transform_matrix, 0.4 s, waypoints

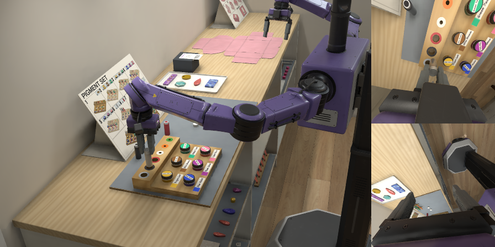R 401 -393 236, 2 39 -92, -100 6 0, 94. L 506 572 143, -1 -1 -100, -96 -28 1, 22. Base. Camera -207 1497 885, 45 -75 -49, -87 -49 -6
right matrix: -0.055 -0.998 0.025 0.401 -0.920 0.060 0.386 -0.393 -0.387 -0.001 -0.922 0.236; gripper: 0.094
left matrix: 0.285 -0.959 -0.009 0.506 -0.959 -0.284 -0.010 0.572 0.007 0.012 -1.000 0.143; gripper: 0.022
base: 0.000 0.000 0.000

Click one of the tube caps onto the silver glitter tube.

right matrix: -0.055 -0.998 0.024 0.401 -0.920 0.060 0.387 -0.393 -0.388 -0.001 -0.922 0.236
left matrix: 0.483 -0.876 -0.006 0.515 -0.876 -0.483 0.003 0.597 -0.005 0.004 -1.000 0.135; gripper: 0.012
